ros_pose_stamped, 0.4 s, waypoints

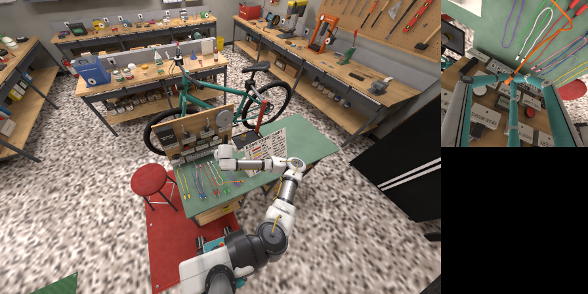R 572 -169 261, 48 5 -88, -11 99 0, 5, tips 0 -19 198, 3 1 201, -4 0 200. Base. Camera 12 -30 1166, 57 -17 -80, -30 -95 -1
pose: {position: {x: 0.5723, y: -0.1686, z: 0.2607}, orientation: {x: -0.052, y: 0.967, z: 0.012, w: 0.247}}
gripper: {position: 0.0050}
thumb: {thumb_x: 0.0000, thumb_y: -0.0192, thumb_z: 0.1979}
index: {index_x: 0.0031, index_y: 0.0008, index_z: 0.2006}
middle: {middle_x: -0.0043, middle_y: 0.0000, middle_z: 0.2002}
base: {forward: 0.0000, left: 0.0000, turn_left: 0.000}

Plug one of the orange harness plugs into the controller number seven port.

pose: {position: {x: 0.6290, y: -0.1734, z: 0.1427}, orientation: {x: -0.058, y: 0.964, z: 0.017, w: 0.257}}
gripper: {position: 0.0259}
thumb: {thumb_x: 0.0000, thumb_y: -0.0022, thumb_z: 0.1929}
index: {index_x: -0.0249, index_y: -0.0143, index_z: 0.1856}
middle: {middle_x: 0.0237, middle_y: -0.0131, middle_z: 0.1862}
